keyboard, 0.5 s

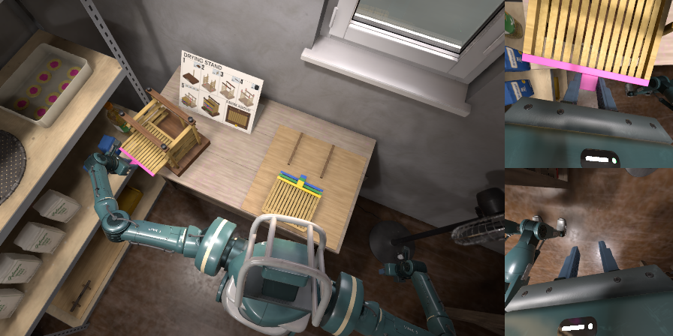R 596 1372 26, -11 99 -4, 99 10 -10, 36. L -535 1211 478, 26 91 33, 78 0 -62, 29. Base. Camera 1850, 0 93 36, 100 0 0

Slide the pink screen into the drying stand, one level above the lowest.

L> d43 f3 w55 x29
